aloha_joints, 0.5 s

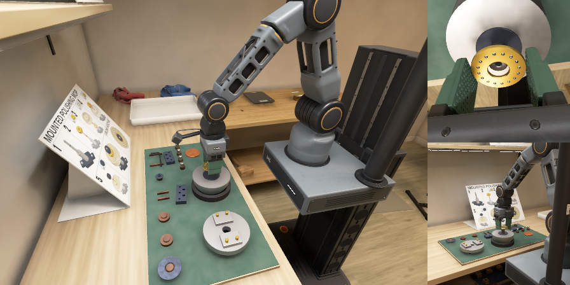R joints -7 16 123 1 42 4, 425 44 111, -1 1 -100, 4 -100 -1, 53. Torso joints 532. Base. Camera 552 580 526, -20 -83 -52, -97 22 2
[-0.116, 0.272, 2.147, 0.010, 0.727, 0.065, 0.57, 0.532, 0.000, 0.000, 0.000]

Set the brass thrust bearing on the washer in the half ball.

[-0.115, 0.283, 2.147, 0.009, 0.716, 0.056, 0.50, 0.532, 0.000, 0.000, 0.000]
